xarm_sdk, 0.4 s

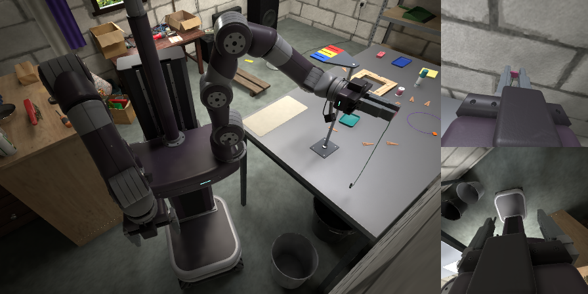R 336 -95 211, 0 0 -100, 0 -100 0, 94. L 313 538 415, 89 45 1, 45 -89 0, 18. Base. Camera 661 28 838, -66 14 -74, 28 96 -7
right.set_servo_cartesian([336.2, -94.7, 210.7, 180.0, 0.1, 0.0])
right.set_gripper_position(850)
left.set_servo_cartesian([313.4, 537.6, 415.3, 31.7, -89.6, 174.9])
left.set_gripper_position(167)
base.move(0.0, 0.0, 0.0)

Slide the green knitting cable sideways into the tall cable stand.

right.set_servo_cartesian([336.3, -94.7, 210.8, 180.0, 0.1, 0.0])
left.set_servo_cartesian([313.5, 536.9, 426.3, 51.3, -89.6, 152.8])
left.set_gripper_position(88)
base.move(0.3, 0.0, 0.0)
